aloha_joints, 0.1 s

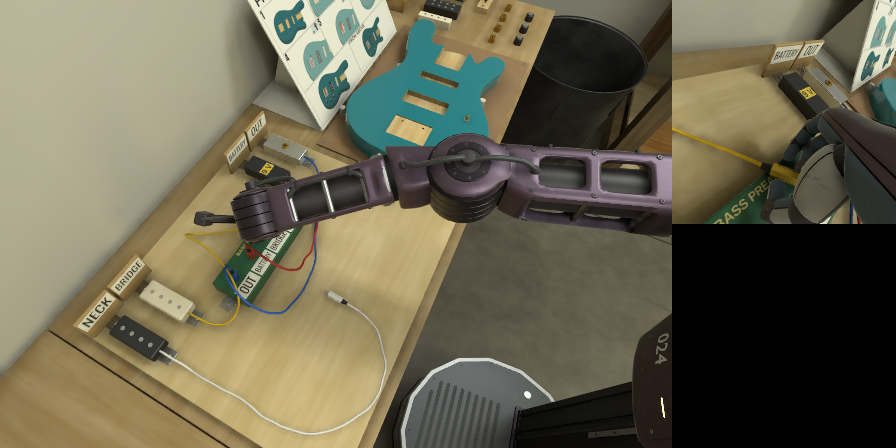R joints 81 0 -103 31 63 -76 117, 677 -87 34, 16 15 -97, 30 -95 -10, 12, tips 14 22 90, 14 56 91, 5 37 62, -8 34 55, -18 33 50. Torso joints 712. Base. Camera 414 196 656, 18 -48 -86, -93 -38 1
[1.416, -0.006, -1.800, 0.537, 1.092, -1.331, 2.042, 0.15, 0.014, 0.022, 0.090, 0.014, 0.056, 0.091, 0.005, 0.037, 0.062, -0.008, 0.034, 0.055, -0.018, 0.033, 0.050, 0.712, 0.000, 0.000, 0.000]

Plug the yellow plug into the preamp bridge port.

[1.399, -0.034, -1.801, 0.480, 1.087, -1.310, 2.024, 0.15, 0.014, 0.022, 0.090, 0.014, 0.057, 0.091, 0.005, 0.037, 0.062, -0.008, 0.034, 0.055, -0.017, 0.033, 0.049, 0.712, 0.000, 0.000, 0.000]
